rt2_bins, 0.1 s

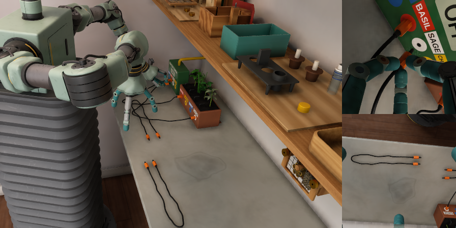R 386 -121 1150, 0 0 -100, 0 100 0, 142, tips 0 -82 147, 71 41 147, -71 41 147. L 401 656 849, 66 29 -69, 63 29 72, 10, tips 0 19 146, 10 -2 145, -9 -2 144. Base. Camera 582 -1016 1765, -6 83 -56, 99 12 7

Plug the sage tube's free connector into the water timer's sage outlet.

0 128 128 128 128 128 128 0 128 128 128 128 128 128 128 128 128 131 129 129 128 128 128 255 128 128 128 128 128 128 128 128 128 128 128 128
